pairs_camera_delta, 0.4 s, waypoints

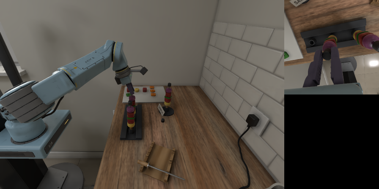R -48 -15 657, 33 81 48, 1 51 -86, 17. Camera 503, 1 -87 -50

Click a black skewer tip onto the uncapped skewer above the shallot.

position x=-1 y=-4 z=-2 rotation rx=-0.1 ry=+0.1 rz=-0.1 grip=-17
